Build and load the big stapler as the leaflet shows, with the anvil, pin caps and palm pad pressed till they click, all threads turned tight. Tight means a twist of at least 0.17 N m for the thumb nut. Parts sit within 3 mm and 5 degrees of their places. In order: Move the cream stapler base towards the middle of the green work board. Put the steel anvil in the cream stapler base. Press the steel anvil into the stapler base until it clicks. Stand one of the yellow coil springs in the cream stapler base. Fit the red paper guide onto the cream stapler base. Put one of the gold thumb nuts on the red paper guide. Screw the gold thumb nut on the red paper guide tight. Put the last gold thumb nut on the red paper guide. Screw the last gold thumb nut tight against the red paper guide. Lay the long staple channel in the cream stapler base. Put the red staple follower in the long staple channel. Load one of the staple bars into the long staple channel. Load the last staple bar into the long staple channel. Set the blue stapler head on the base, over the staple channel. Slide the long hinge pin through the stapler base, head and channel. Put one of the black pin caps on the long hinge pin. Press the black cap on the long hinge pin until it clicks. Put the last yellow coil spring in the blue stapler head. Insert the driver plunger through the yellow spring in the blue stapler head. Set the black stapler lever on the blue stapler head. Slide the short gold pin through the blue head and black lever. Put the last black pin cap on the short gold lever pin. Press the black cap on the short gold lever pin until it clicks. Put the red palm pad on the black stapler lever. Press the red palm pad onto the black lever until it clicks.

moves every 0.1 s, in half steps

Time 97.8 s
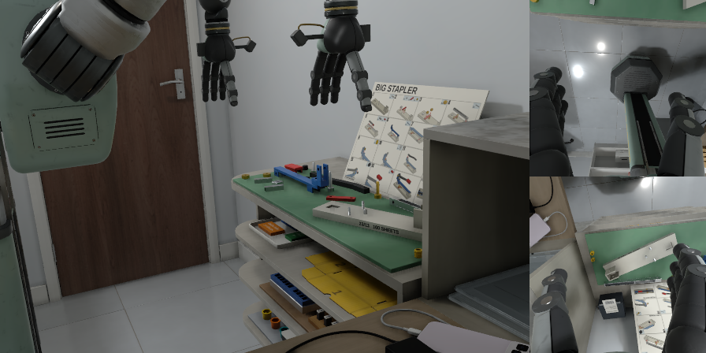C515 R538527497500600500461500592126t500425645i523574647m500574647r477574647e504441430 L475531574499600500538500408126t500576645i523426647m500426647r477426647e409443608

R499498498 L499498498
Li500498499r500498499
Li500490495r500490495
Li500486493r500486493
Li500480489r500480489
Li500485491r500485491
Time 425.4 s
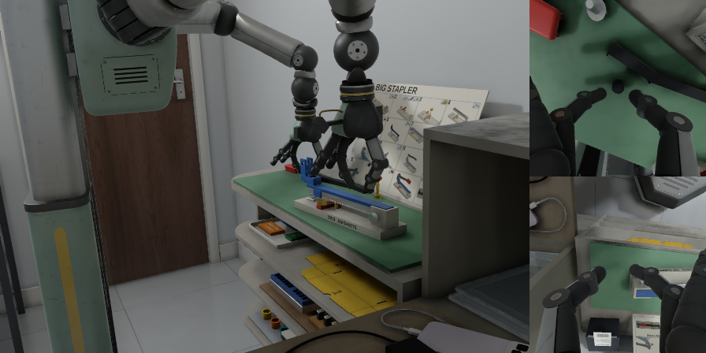C515 R542563482500600500442500581029t500476645i523598633m500522647r477603629e523460418 L527591624498600502580503440027t500523645i523399631m500478646r477397629e473481652

L498530501
L498522501
Ri500504496 L497510499
hold
hold
Lt500497500i500498498m500503500
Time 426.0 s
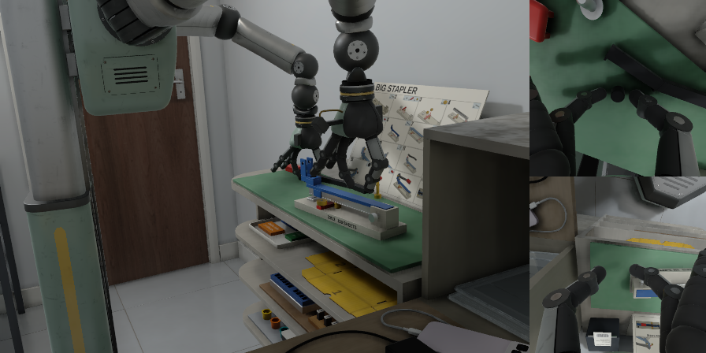C515 R542563482500600500442500581029t500476645i523598633m500522647r477603629e523460418 L527596624498600502580503440027t500523645i523399631m500478646r477397629e473484651

Ri500504496 L498496501t500494500m500507500
Lt500490500m500510500
L499496498t500499500i500498498m500502500
Lt500495499i500499499m500507498r500502502
Ri500504496 Lt500493497i500502502m500512495r500506505
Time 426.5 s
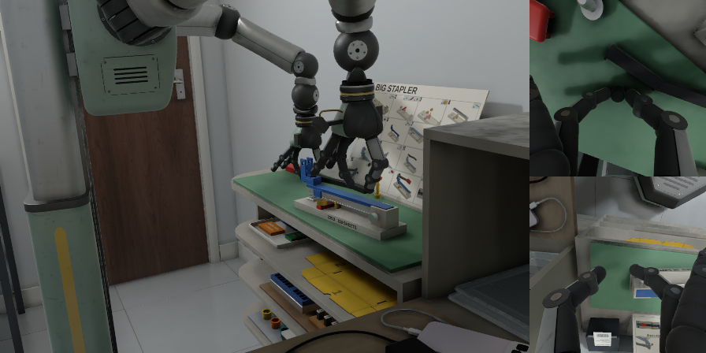C515 R542563482500600500442500581029t500476645i523598633m500522647r477603629e523460418 L527596624498600502580503440016t500518645i523400632m500485647r477397629e473483651

Lt500490496i500505504m500516493
Li500507505m500514494r500506505
Lt500490496i500507505r500506505
Ri500504496 Li500507505r500506505
Li500507504r500507505
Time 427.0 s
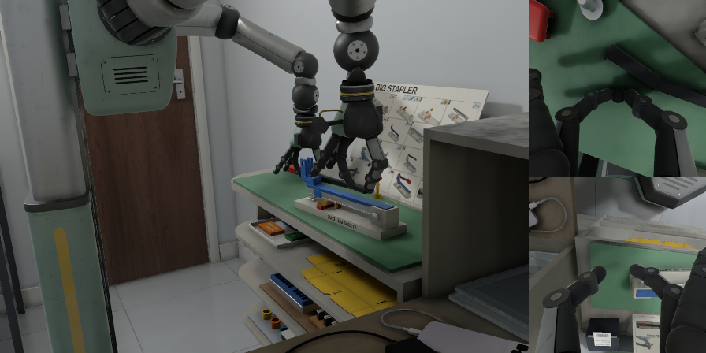C515 R542563482500600500442500581029t500476645i523597634m500522647r477603629e523460418 L527596624498600502580503440012t500516644i523409638m500487646r477406637e473483651

Li500506504
R498498501
R496488505502492499500i500504497 Li500505503r500503502
R494478513502482499500 Li500502501r500504502
R493478522503466498500
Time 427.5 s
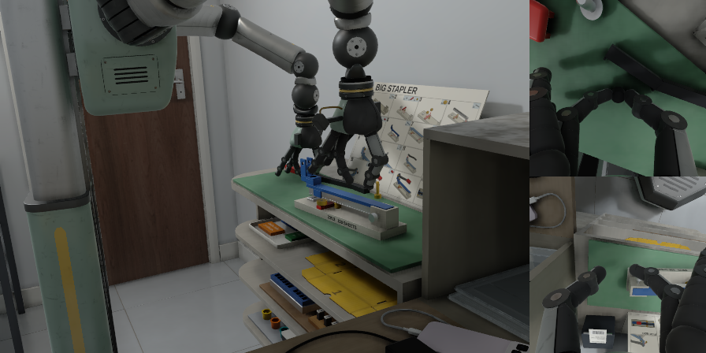C515 R541561483500600501437499577029t500476645i523598633m500522647r477603629e523459418 L527596624498600502580503440012t500516644i523417643m500487646r477413641e473483651

R491482530506452498500i500504496 Li500501500
R492484534508442497500e504488514 Lr500503502
R492484534508436494500i500504497e502486511 Li500502501r500504502
R491486533510432493500i500502498e500490507 Li500503501
R492486532510432493500i500504497 L497494499
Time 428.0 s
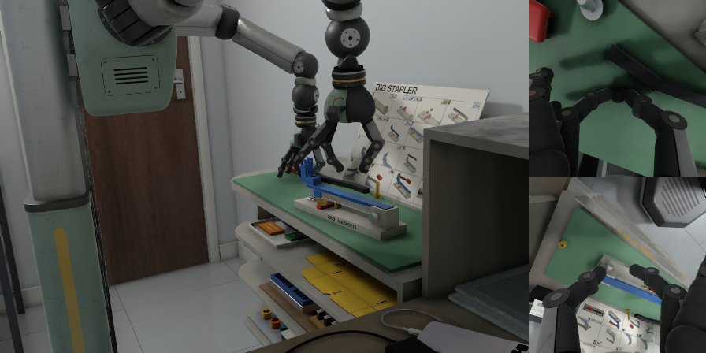C515 R540557492501600509406498533029t500476645i523601631m500522647r477603629e523456420 L527596624498600502580503440012t500516644i523419644m500487646r477419644e473484651

R493488529509430492500i500502498 L497478499
R492488527508432490500i500501499 L497456499i500502501r500502501
R492488527509432489500 L498430497
R492488527508432487500i500502498e499494503 L497410492e492452506
R493488526507432486500e501492504 L499396477e497446499
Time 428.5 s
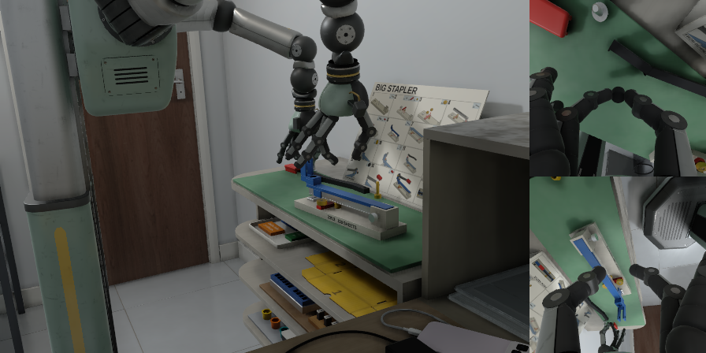C515 R538554500502598518405507470029t500476645i523601631m500522647r477603629e523455420 L527582624498600502580503440012t500516644i523422645m500487646r477421645e471476653

R492488524509432484500e499494503 L499396455497504502500e507438488
R493490526509434484500 L502412434490518507500e522440476
R494490523508434483500 L503434418483534511500e532456469
R494490523508434483500 L505456413477544513500e539478465
R493490526508434480500 L504472416473546513500
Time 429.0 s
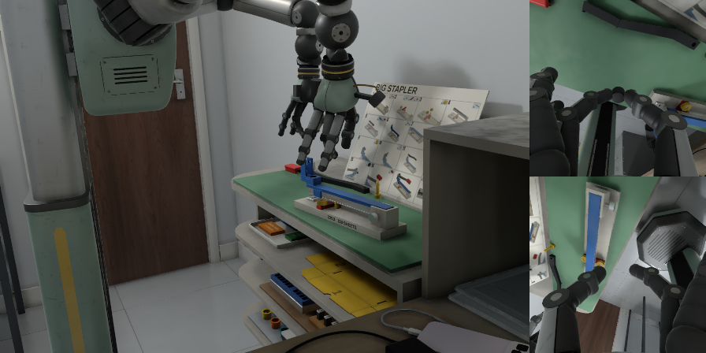C515 R537551508503596527442523422029t500476645i523601631m500522647r477603629e522453420 L528561606491599493565500424012t500516644i523422645m500487646r477421645e475463648

R492490527507434478500 L504486416469550511500
R491488526507434478500 L504494416465550509500
R491488526508434476500e500498500 L503500418463550505500
R492488527508436476500e502494506 L503500421463548503500
R493488529507436474500e504494509 L503500418462548501500
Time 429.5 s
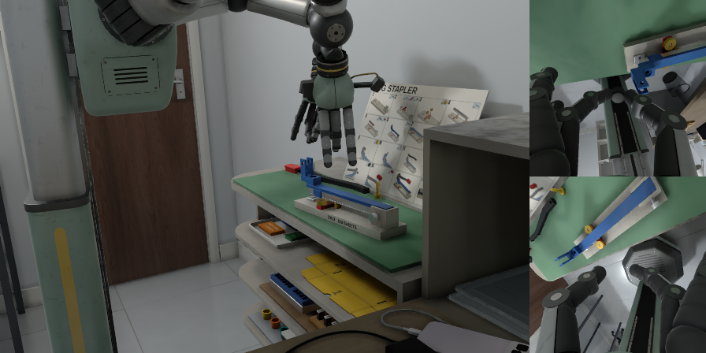C515 R535549515504593536504536407029t500476645i523601631m500522647r477603629e522453421 L529560583475592470525476406012t500516644i523422645m500487646r477421645e485466640

R493488529508436473500e502500503 L504500416461546499500
R491488530507436471500e503500505 L503500414459544496500
R491488530507438471500e505498511 L503498411459540496500
R490486535506438470500e508496516 L503494407461536495500
R491486537506440470500e510498515 L503486404464530493500
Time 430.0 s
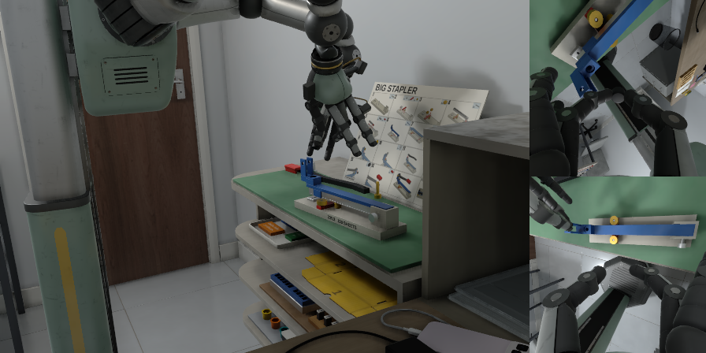C515 R534546524505590544564531430029t500476645i523601631m500522647r477603629e523451423 L531559559461578451488443419012t500516644i523422645m500487646r477421645e495471629

R490488535506446472500e509496518 L501478408477518494500
R493492533506456477500e509496518 L501474418489508498500
R494504528503472483500 L500478438
R497514521502488492500 L500484460
R497510514 L499490481
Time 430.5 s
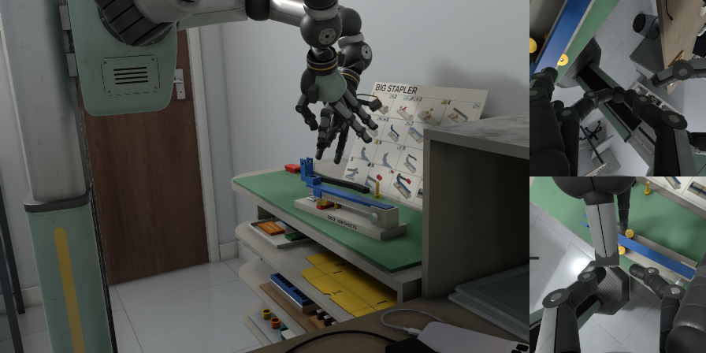C515 R532546532505587549588519457029t500476645i523601631m500522647r477603629e526451428 L531554539458573446479435427012t500516644i523422645m500487646r477421645e500473620

hold
R497498502500500500500 L497498502
hold
hold
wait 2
L497500502
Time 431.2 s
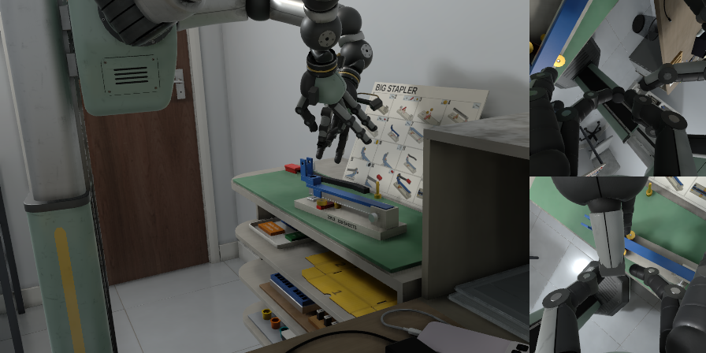C515 R532546533505587549588519457029t500476645i523601631m500522647r477603629e527451429 L531553538459573446479434427012t500516644i523422645m500487646r477421645e500473620

hold
hold
hold
R492508503
R488516508502502499500
R489524512
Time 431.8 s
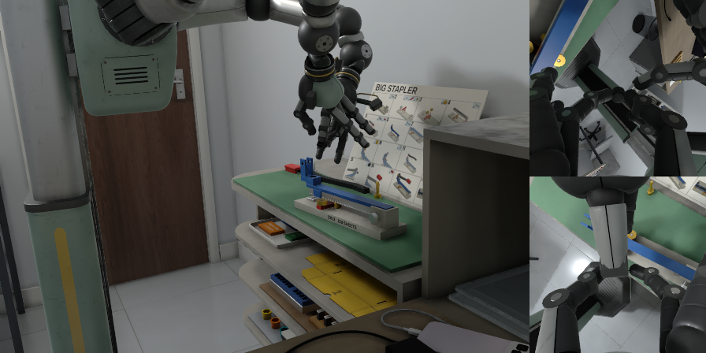C515 R531549534505587550588519457029t500476645i523601631m500522647r477603629e528453430 L531553539459573446479435427012t500516644i523422645m500487646r477421645e500473620

R492526517
R494524516
R498516511
R499508506
hold
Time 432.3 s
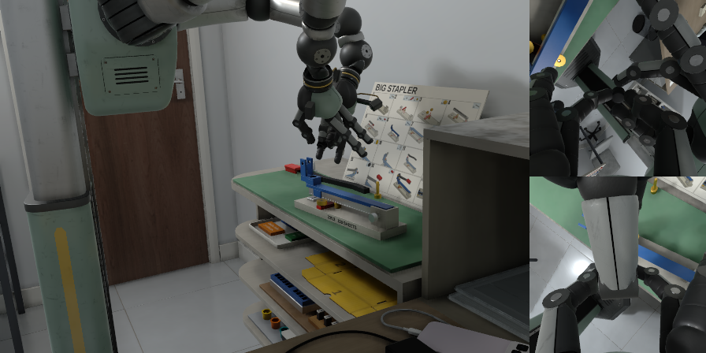C515 R531554536505587550588519457029t500476645i523601631m500522647r477603629e531456434 L531553539459573446479434427012t500516644i523422645m500487646r477421645e500473620

hold
R497500502501500502500t500502500i500502498m500498500
Rt500505500m500494500
Rt500508500m500491500
R498498501t500511500
Rt500505500m500497500
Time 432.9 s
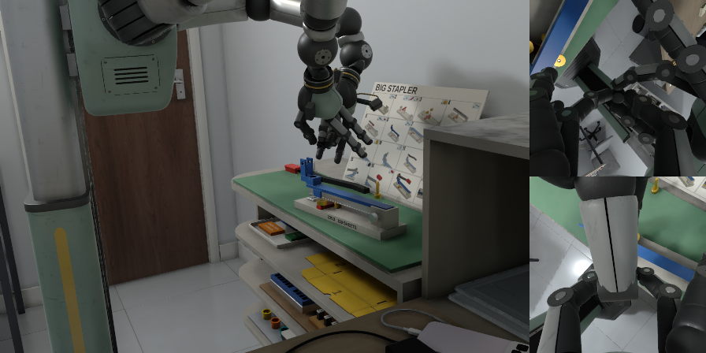C515 R531554537505586550588520457016t500483645i523600631m500516647r477603629e531456434 L531553539458573446479434427012t500516644i523422645m500487646r477421645e500473620

Rt500505500m500500499
Rt500503499i500502498m500492497r500499501
Rt500506497i500499501m500485494r500495505
Rt500509495i500496503m500480492r500494505
Ri500494505r500494505
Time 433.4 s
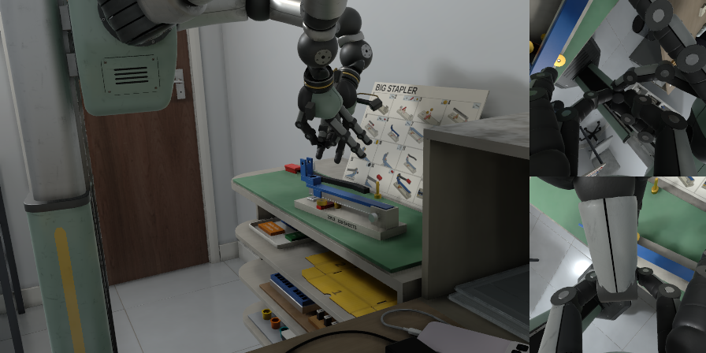C515 R531554537505586550588520457012t500485645i523598633m500515647r477599632e531456434 L531553539459573446479434427012t500516644i523422645m500487646r477421645e500473620

Rt500510496i500493505r500494505
Ri500493505m500483493r500494505
Ri500494504r500493505 Lt500492497m500510496
Ri500494504 Lt500497499m500503499
Lt500501500m500499500
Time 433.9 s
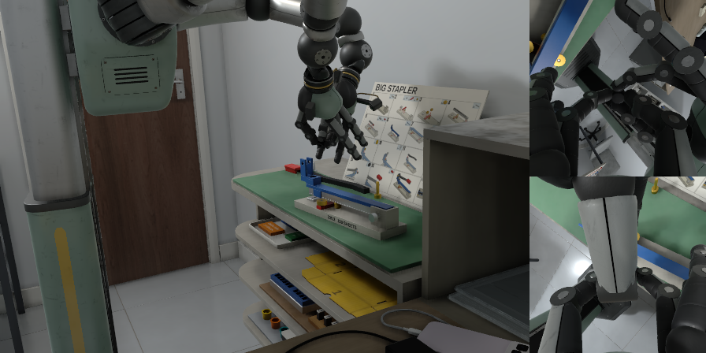C515 R531554537505586550588520457012t500485644i523589640m500515647r477590639e531456434 L531553539459573446480434427013t500516644i523422645m500486646r477421645e500473620

Ri500496502r500496503
Rr500495503 Lt500501500
Ri500498501r500497502 Lt500501500m500499500
Ri500496502r500500499 Lt500503500m500497500
Rr500499500 Lt500508500i500492496m500492500r500492496
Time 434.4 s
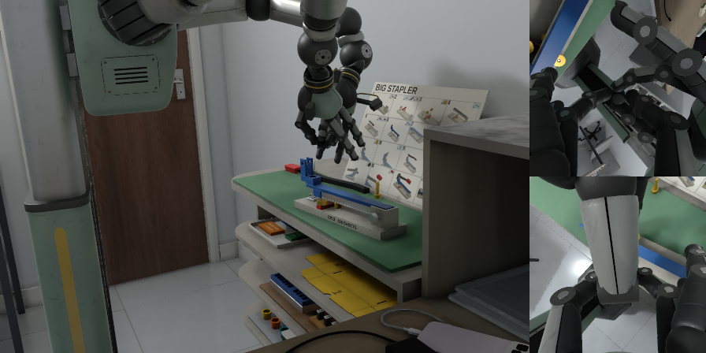C515 R531554537505586550588520457012t500485644i523584643m500515647r477586642e531456434 L531553539459573446479434427017t500519644i523422645m500484646r477421645e500473620

R496498498 Lt500512500i500486492m500489500r500486492
R486494486i500498501r500495503 Lt500513500i500486492m500487500r500486492
R472492473 Lt500513500i500487491m500487500r500489492
R452504457 Lt500512500i500489492m500488500r500491493
R436518444498502501500e482534447 Lt500512500i500491493m500488500r500492494
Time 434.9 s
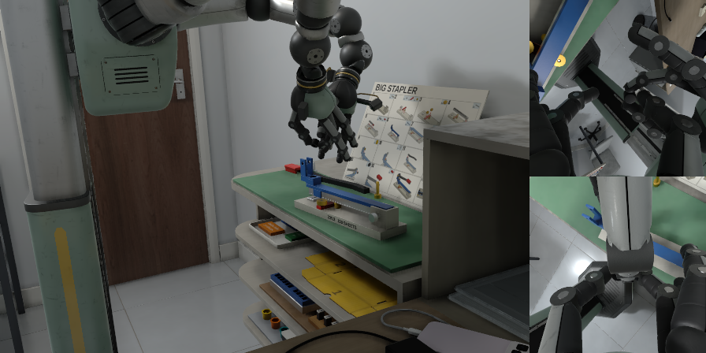C515 R527553533505586550588520457012t500485644i523581644m500515646r477582644e528457428 L531553539459573446479434427047t500533645i523406636m500469646r477406636e500473620

R444528434491506511500e482534452 Lt500512500i500494495m500488500r500493494
R466532431481512525500e488528467 Lt500508500
R508532440471518536500e501518494
R548528453466520542500 Li500499499r500496497
R572524467463522542500
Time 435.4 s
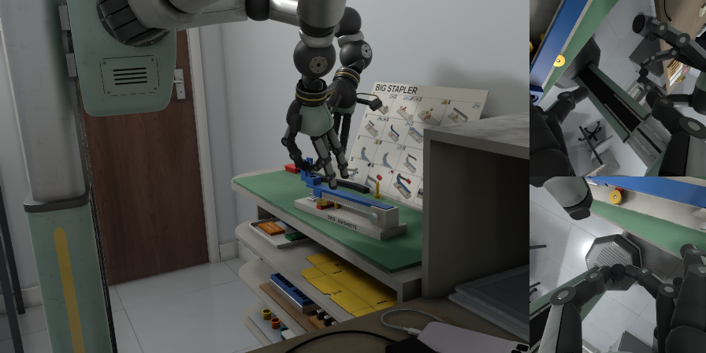C515 R520561515491593536578529444012t500485644i523580644m500514646r477581645e527463422 L531553538459573446479435427072t500545645i523398629m500456646r477400632e500473620

R583522476459522539500 L498496504r500498498
R588522487461522535500 L505482511
R594522500463520532500 L512472518503498501500
R601522515473514520500 L513484508511486502500
R609524526483508511500 L508504487522470507500
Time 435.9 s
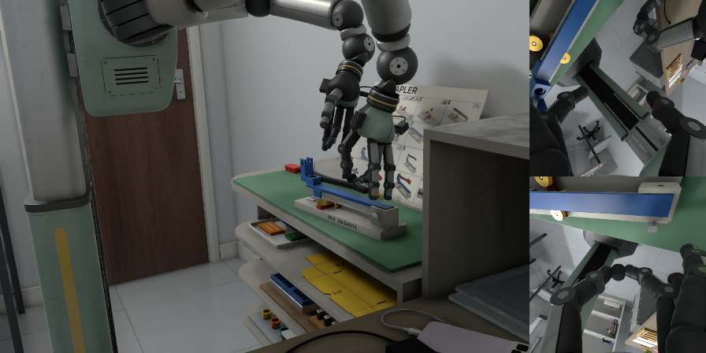C515 R547569511462592507553528420012t500485644i523580644m500514646r477581645e538463450 L534550541460575447483437424073t500546645i523398629m500455646r477398629e500471620

R610532528 L502524467528458510500
R603542525 L498538453533450509500
R570560516 L494542451533444509500
R536572507 L493538454532440508500
R510564501 L496536457529440507500
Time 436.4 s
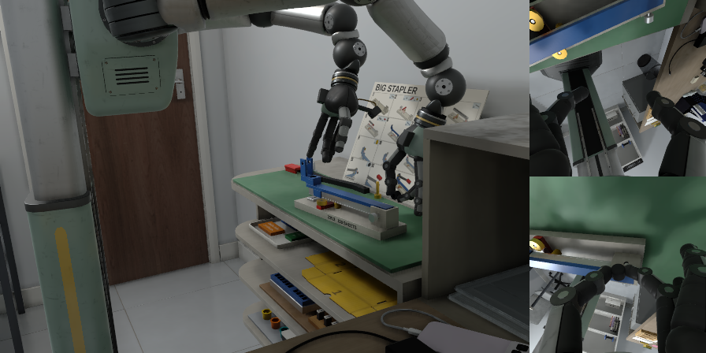C515 R568583517460592504552526419012t500485644i523580644m500514646r477581645e540476476 L535560530476586455528461412073t500546645i523398629m500455646r477398629e502478617

R501544497 L496534457526438507500
R499520498 L494534458522436504500
R499506498 L494534458521434503500
L495532460518434502500
L495534460516434502500
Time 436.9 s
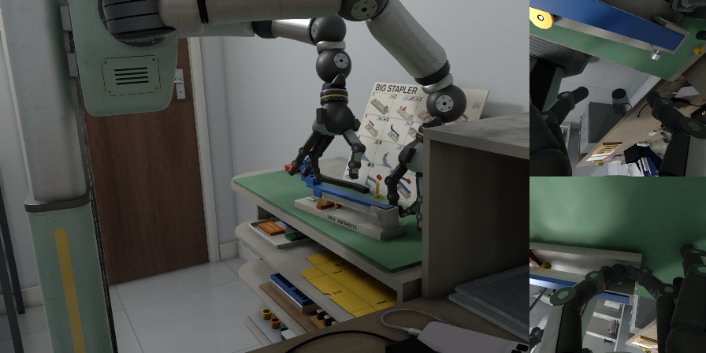C515 R569589517461592505552526419012t500485644i523580644m500514646r477581645e540480477 L535569519496594466576481438073t500546645i523398629m500455646r477398629e505486608

L495534460513434498500
L495534460509434496500
L494534458507434496500
L496534457506434494500
L495534453502434492500e506526429
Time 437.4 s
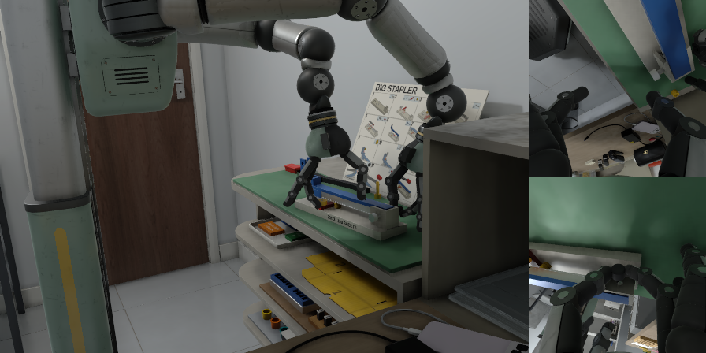C515 R569589517461592505552526419012t500485644i523580644m500514646r477581645e540480477 L535579508516596478598482491073t500546645i523398629m500455646r477398629e508494594

L496534450499436491500
L496536457498442489500
L496540472496452491500
L503536491496468493500
L508528504498482497500
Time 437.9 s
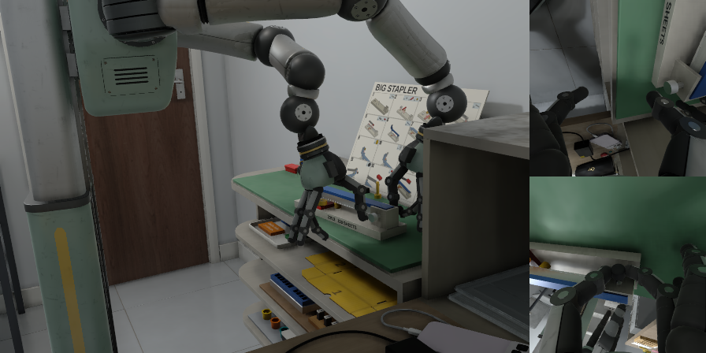C515 R569589516461592505552526419012t500485644i523580644m500514646r477581645e540480477 L535589498531594487590475535073t500546645i523398629m500455646r477398629e507503579

L504516507
hold
hold
hold
hold
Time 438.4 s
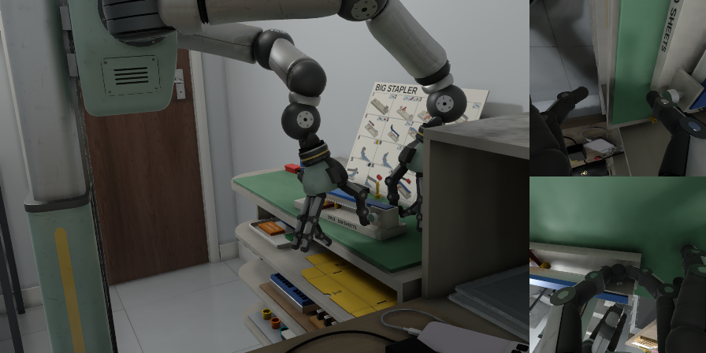C515 R569589517461592505552526419012t500485644i523580644m500514646r477581645e540480477 L536592499533594488588475540073t500546645i523398629m500455646r477398629e507504579

L497496502
L497492502
L497490502
L501492504
L503496505
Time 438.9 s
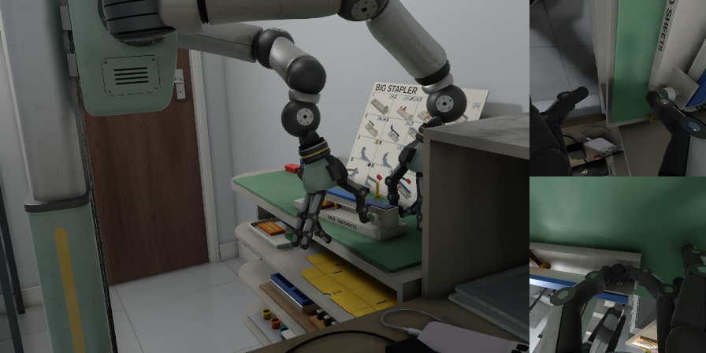C515 R569589517461592505552526419012t500485644i523580644m500514646r477581645e540480477 L536590500532594488588475540073t500546645i523398629m500455646r477398629e507503579

L506498506
L506498506
L504498507
L504498507
L504498507
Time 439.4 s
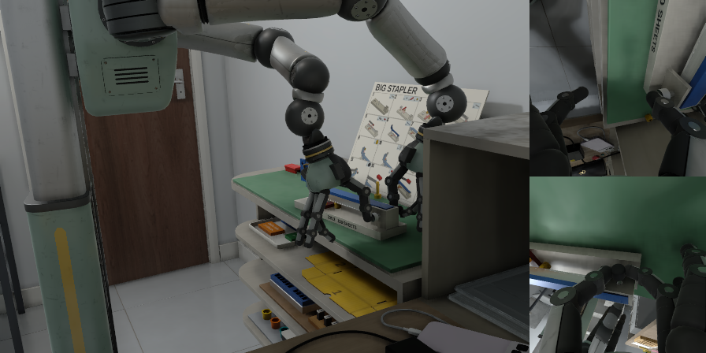C515 R569589517461592505552526419012t500485644i523580644m500514646r477581645e540480477 L538590501532594488588475540073t500546645i523398629m500455646r477398629e507503580

L506498506
L505498504
L503498505
L501498504
hold
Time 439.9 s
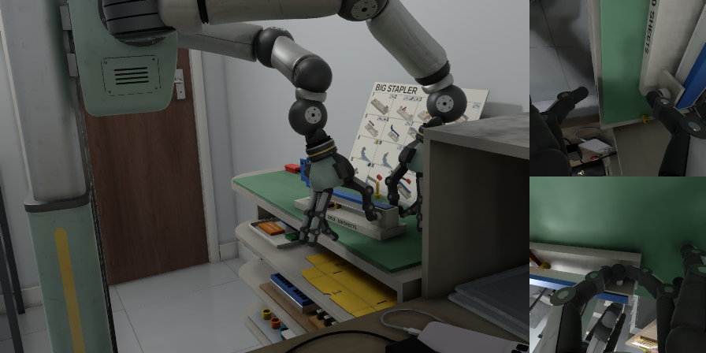C515 R569589517461592505552526419012t500485644i523580644m500514646r477581645e540480477 L540590502532594488588475540073t500546645i523398629m500455646r477398629e507503581

hold
R497496499
R497494499498500501500
hold
L498498501
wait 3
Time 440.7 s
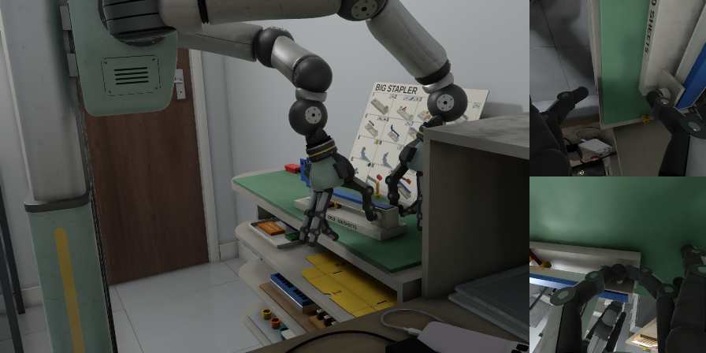C515 R569588516461592504552526418012t500485644i523580644m500514646r477581645e540480478 L540590502532594488588475540073t500546645i523398629m500455646r477398629e507503581

R496498501
R494498499
R493498497
R493498497
R493498497
R492498498
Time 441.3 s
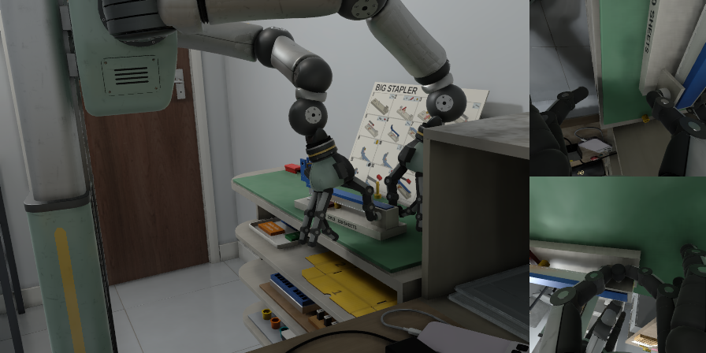C515 R568588516461592504552526418012t500485644i523580644m500514646r477581645e540479477 L540590502532594488588475540073t500546645i523398629m500455646r477398629e507503581

hold
R493496500
R493496500502500499500
R493498497
R493498497
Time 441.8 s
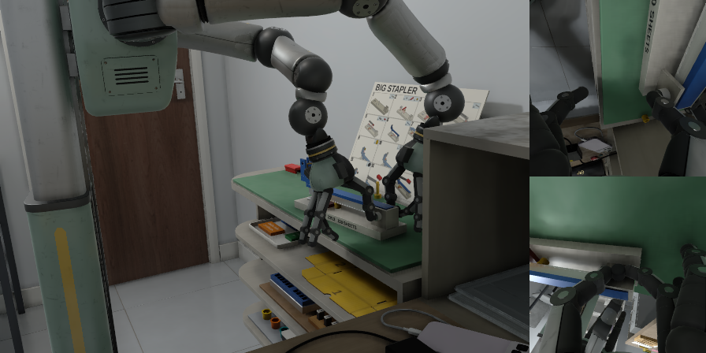C515 R567588515461592505552526419012t500485644i523580644m500514646r477581645e541479474 L540590502532594488588475540073t500546645i523398629m500455646r477398629e507503581

R494498499
hold
R496498501
hold
hold
Rt500508497i500499500m500488496
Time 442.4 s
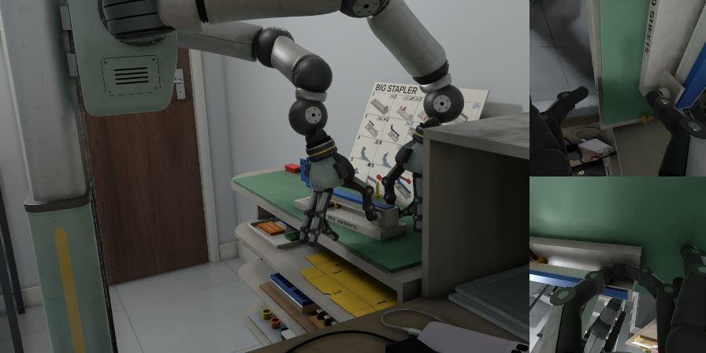C515 R567588515461592505552526419012t500485644i523580644m500514646r477581645e541479474 L540590502532594488588475540073t500546645i523398629m500455646r477398629e507503581

Rt500503499m500496499
Rt500499500i500501500m500501500
Ri500501500
Rt500499500m500500499
Rt500499500m500500499
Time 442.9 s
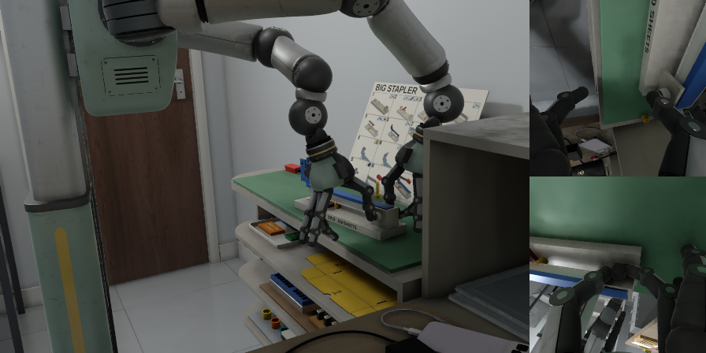C515 R567588515461592505552526419015t500484645i523581644m500517647r477581645e541479474 L540590502532594488588475540073t500546645i523398629m500455646r477398629e507503581

Rt500497500m500502500
R497494499t500494500i500507496m500505500r500507496
R502478499t500494500i500512493m500504500r500512493
R504458492t500496500i500516489r500513492
R493442468i500514490r500511493
